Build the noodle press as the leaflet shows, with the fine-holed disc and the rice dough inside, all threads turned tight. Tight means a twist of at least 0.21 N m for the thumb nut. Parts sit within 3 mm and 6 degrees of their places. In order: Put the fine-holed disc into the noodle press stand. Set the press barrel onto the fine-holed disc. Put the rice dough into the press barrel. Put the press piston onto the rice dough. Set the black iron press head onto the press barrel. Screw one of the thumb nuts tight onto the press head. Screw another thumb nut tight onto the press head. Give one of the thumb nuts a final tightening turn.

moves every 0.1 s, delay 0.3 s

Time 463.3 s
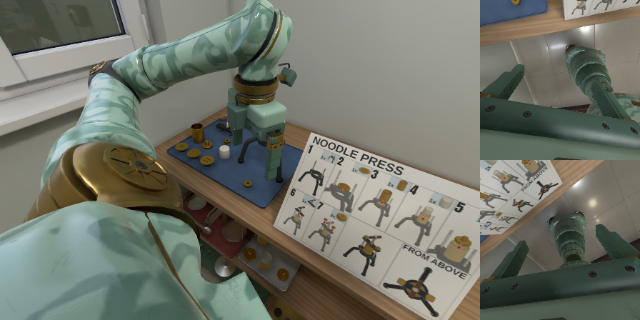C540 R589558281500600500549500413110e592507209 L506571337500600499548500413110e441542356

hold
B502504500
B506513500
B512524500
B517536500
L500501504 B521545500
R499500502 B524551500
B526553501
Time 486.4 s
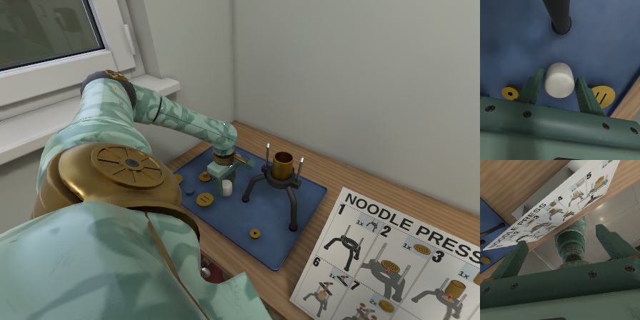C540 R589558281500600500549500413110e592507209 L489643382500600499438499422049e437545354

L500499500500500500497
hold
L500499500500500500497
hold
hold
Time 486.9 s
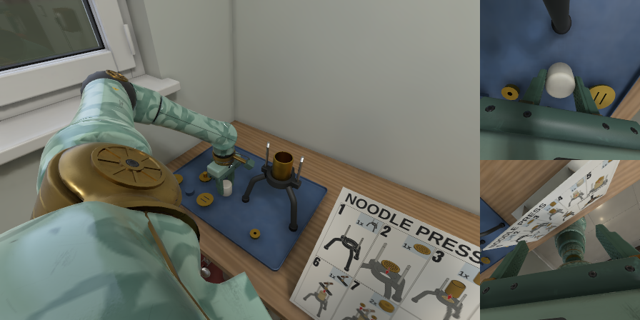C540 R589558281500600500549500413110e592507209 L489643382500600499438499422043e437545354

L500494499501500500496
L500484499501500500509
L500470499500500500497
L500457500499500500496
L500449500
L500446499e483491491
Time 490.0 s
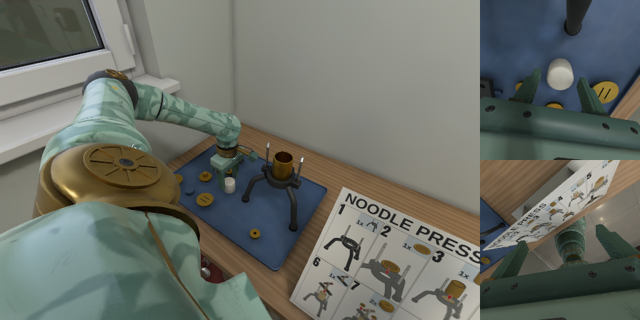C540 R589558281500600500549500413110e592507209 L491640385500600499438499422059e438546355

hold
hold
L500499499500500500497
L500499499500500500496
hold
L500500500500500500497
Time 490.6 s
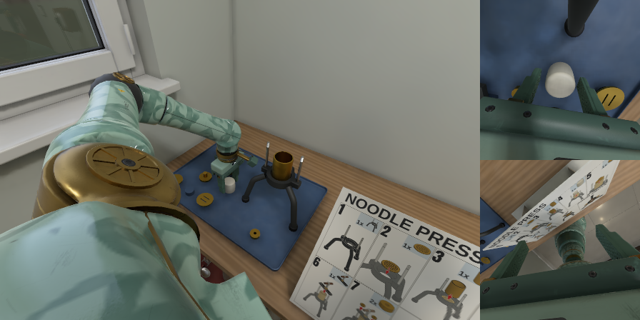C540 R589558281500600500549500413110e592507209 L491643385500600500438500422057e439547355

hold
L499500500500500500497
L499499500
L500499500500500500497
hold
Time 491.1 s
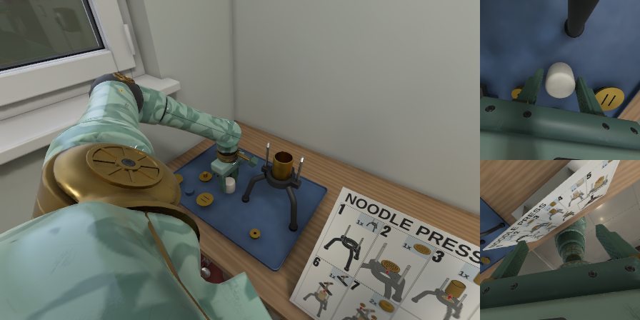C540 R589558281500600500549500413110e592507209 L491643385500600499438499422049e439547355

L500499499500500500497
hold
L499500500500500500497
L500500500
hold
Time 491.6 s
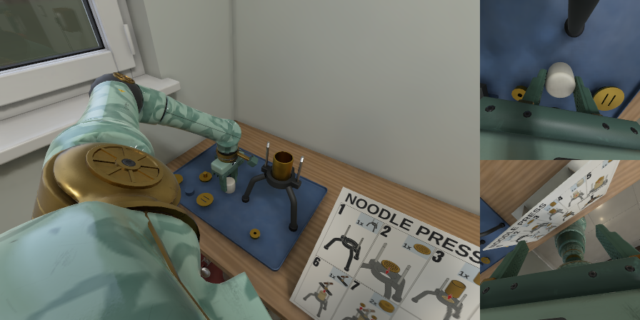C540 R589558281500600500549500413110e592507209 L491643385500600499438499422043e439547355

L500494500
L500484500
L500470499
L500458499
L502450497
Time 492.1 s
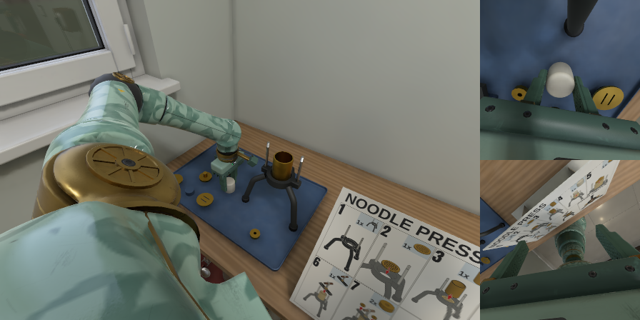C540 R589558281500600500549500413110e592507209 L491641385500600499438499422041e438545355

L505447494500500500497
L511448489500500500496
L517452483499500500509
L524458476
L529464471500500500497
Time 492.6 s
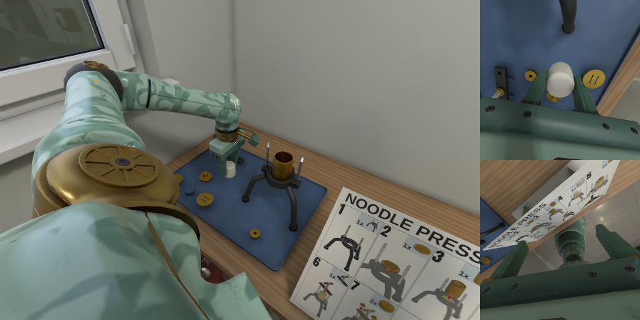C540 R589558281500600500549500413110e592507209 L493617384500600500438500422040e431539351

L533468470500500500509
L537469471
L540470477
L543470487e540508516
L543475499e544505514
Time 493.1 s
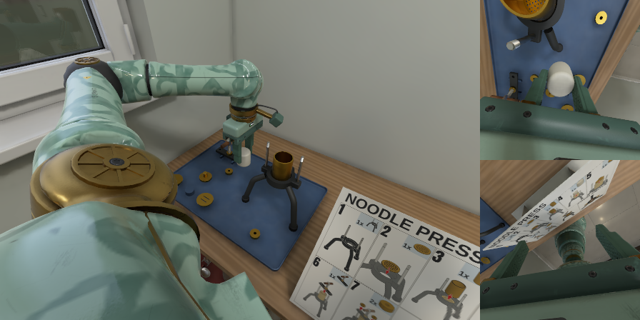C540 R589558281500600500549500413110e592507209 L506597370500600500438500422039e437540355

L540484510e543503511
L530498513e533502507
L516510508e517503503
L505512503e503506500
L500507500e501502500
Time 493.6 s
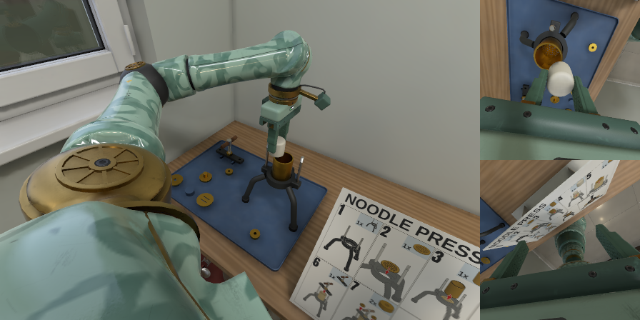C539 R589558281500600500549500413110e592507209 L528586368500600499437499422039e458543361

hold
hold
hold
L499508500
L499516500
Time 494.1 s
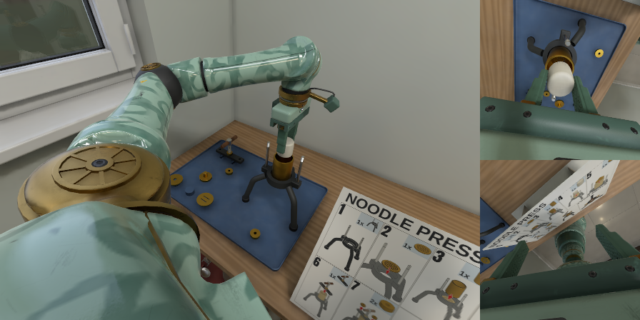C540 R589558281500600500549500413110e592506209 L531589370500600500437500422039e459544361

L500518500
L500516499
L500510499
hold
hold
